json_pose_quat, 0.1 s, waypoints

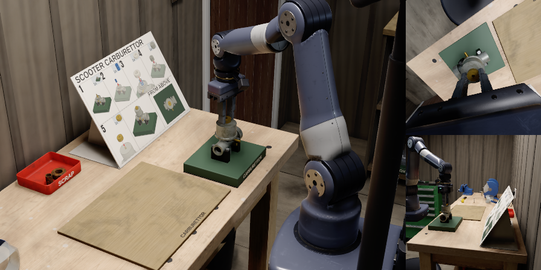R 420 -253 157, 0 1 -100, 35 94 1, 27. Base. Camera -122 1259 1017, 33 -80 -50, -93 -38 0
{"arm": {"position": [0.420, -0.253, 0.157], "rotation": [0.003, -0.176, -0.984, -0.005], "gripper": 0.027}, "base": [0.000, 0.000, 0.000]}

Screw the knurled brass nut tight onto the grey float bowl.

{"arm": {"rotation": [0.005, -0.175, -0.985, -0.003], "gripper": 0.023}}
